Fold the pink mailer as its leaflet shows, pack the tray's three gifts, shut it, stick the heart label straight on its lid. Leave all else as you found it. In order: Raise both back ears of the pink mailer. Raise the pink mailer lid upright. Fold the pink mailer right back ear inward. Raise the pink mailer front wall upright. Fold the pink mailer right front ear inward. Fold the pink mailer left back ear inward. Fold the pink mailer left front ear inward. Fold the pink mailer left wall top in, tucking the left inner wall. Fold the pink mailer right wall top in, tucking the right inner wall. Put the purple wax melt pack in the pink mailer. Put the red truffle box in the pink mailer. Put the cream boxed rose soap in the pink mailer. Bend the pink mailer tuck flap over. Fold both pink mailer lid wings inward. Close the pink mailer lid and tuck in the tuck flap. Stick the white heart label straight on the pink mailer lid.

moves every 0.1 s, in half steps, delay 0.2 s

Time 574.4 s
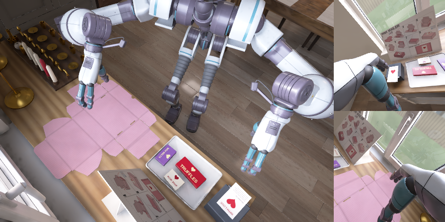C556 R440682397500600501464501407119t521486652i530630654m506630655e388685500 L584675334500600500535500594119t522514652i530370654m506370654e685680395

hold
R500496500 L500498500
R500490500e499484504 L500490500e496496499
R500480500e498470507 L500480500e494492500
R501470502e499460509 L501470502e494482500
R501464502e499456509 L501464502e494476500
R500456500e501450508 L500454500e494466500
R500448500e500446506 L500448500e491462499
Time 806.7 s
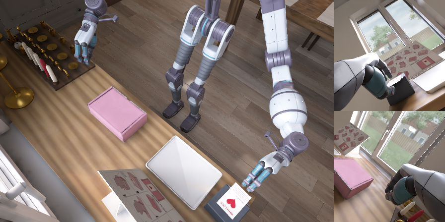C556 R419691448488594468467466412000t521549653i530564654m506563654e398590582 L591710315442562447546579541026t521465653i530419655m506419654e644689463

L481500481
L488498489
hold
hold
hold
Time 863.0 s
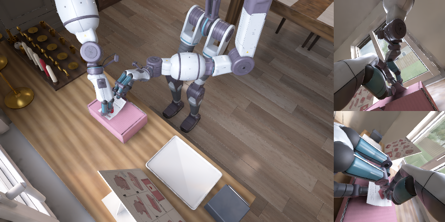C556 R446711394489598482541489410000t519551652i530562654m506563654e408582503 L458704409449541424519591536030t522467653i530417655m506417654e606701470

hold
hold
L501504502
L503506503
L506506504
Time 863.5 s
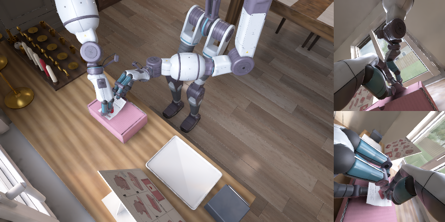C556 R446711394489598482541489410000t519551652i530562654m506563654e408582503 L458705409449541424519591536030t522467653i530417655m506417654e606701470

L506504504
L504504507
L504506505
hold
hold
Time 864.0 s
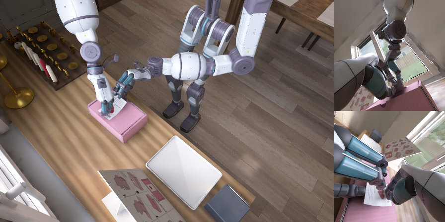C556 R446711394489598482541489410000t519551652i530562654m506563654e408582503 L459705411449541424519591536030t522467653i530417655m506417654e607701471

L499502498
hold
L500502500t500498500i500502500m500501501
L504502507t500495500i500506500m500504501
L512504515t500495500
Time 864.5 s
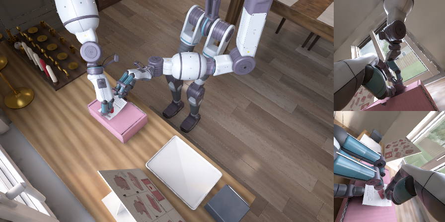C556 R446711394489598482541489410000t519551652i530562654m506563654e408582503 L460706411449541424519591536030t522467653i530417655m506417654e608701471

L524506528t500495500i500505500m500506500
L534510537502502499500t500496499i500503499m500502499
L541536541507514489500t499499500i500501500m500502500
L540564535512526481500t499499500m500501500
L520570514512522481500m500501500
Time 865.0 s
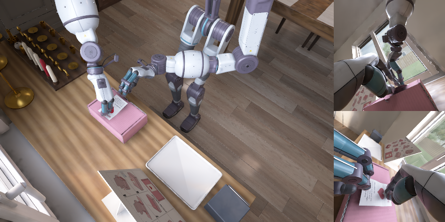C556 R446711394489598482541489410000t519551652i530562654m506563654e408582503 L465707417449541425519591537018t522461653i530424655m506423655e613700474

L498556494511510488500
L487540486510502492500
L488526489
L494512494503500497500
hold
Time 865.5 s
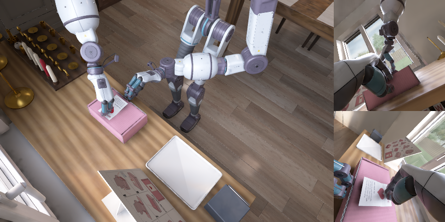C556 R446711394489598482541489410000t519551652i530562654m506563654e408582503 L468721420445554436535584541016t521460653i530424655m506424654e622698471

hold
hold
R499506503
R499494504
R511486513
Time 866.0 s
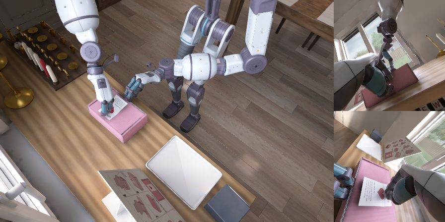C556 R446711394489598482541489410000t519552652i530562654m506563654e408582503 L468722420446556437536583542016t521460653i530424655m506424654e621699471

R523482524
R529496530e496490508
R526512527e496504506
R516522516e497516503
R504522505e499520503
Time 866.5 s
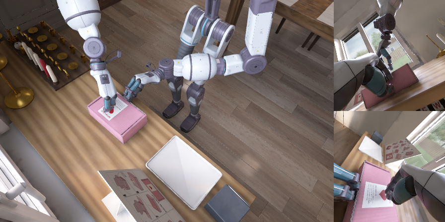C556 R448708397488598483541489409000t519552652i530563654m506563654e407579505 L468722419446556437536583542016t521460653i530424655m506424654e621699471

R500518500t503508498i500494498m500498499e500516500
R501516502t502501500i500499500m499500500e500516500
R501516502t502500500i501501500e500514500
Rt503505498i500498498m500499499e501512497
Rt504511496i500494497m501497498
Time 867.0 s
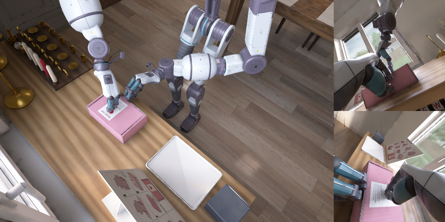C556 R451711400488598482541489410000t519551652i530562654m506563654e407582505 L468722420446556437536583542016t521460653i530424655m506424654e621699471

Rt504512496i499493497m501496498
Ri499492497
L499500498
R501516504
R503516508502498499500
R509516514
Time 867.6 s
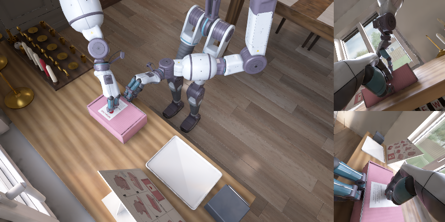C556 R451712400488598482541489410000t519552652i530562654m506563654e407582505 L468723420446556437536583543016t521460653i530424655m506424654e621699471

R513516519
R515516520
R510516516
hold
hold
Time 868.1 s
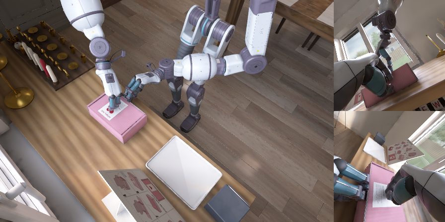C556 R453712402489598482542488410000t519552652i529563654m506563654e406583507 L468723420446556437536583543016t521460653i530424655m506424654e621699471

hold
R512516517
R522516528
R527516535
R524514532
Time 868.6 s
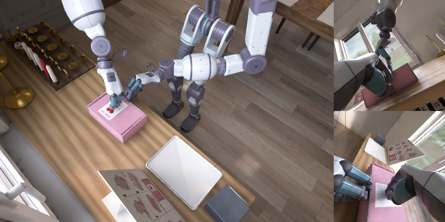C556 R455712404489598482542488410000t519552652i529563654m506563654e406583508 L468723420446556437536583543016t521460653i530424655m506424654e621699471

R512504517
R499490496
R479480457
R464476421
R456494403
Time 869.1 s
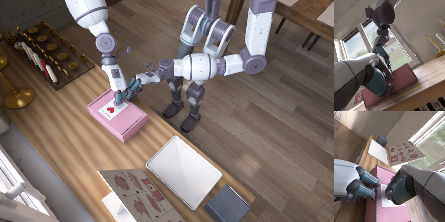C556 R457710407489598483542489410000t519552652i530563654m506563654e405583510 L468723420446556437536583542016t521460653i530424655m506424654e621699471

R457510405
R470522436
R486526471
R497522499t503505499i500496499m500499500
R503514509t503500500i501501500m500501500
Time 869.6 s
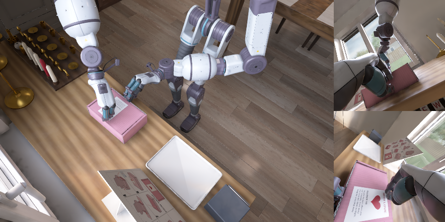C556 R448711386489598484542490410000t519552652i530563654m506563654e412580495 L468722419446556437536583543016t521460653i530424655m506424654e621699471

R513516521t503505499i500497499m500499500
R526516531t504511497i499492497m500497498
R533516540t504512496m500496498
R534516543
R534516543e491510516
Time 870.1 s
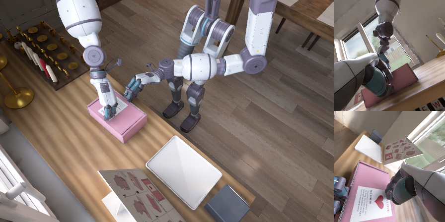C556 R450711390489598482542489410000t519552652i529563654m506563654e411582497 L468723420446556437536583543016t521460653i530424655m506424654e621699471

R531516542
R531516542
R533516541
R533516541
R531516540
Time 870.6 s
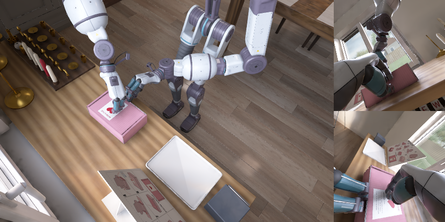C556 R458712399489598482542488410000t519552652i529563654m506563654e408584503 L468723420446556437536583543016t521460653i530424655m506424654e621699471

R521516529
hold
hold
hold
R499502503
R490490495
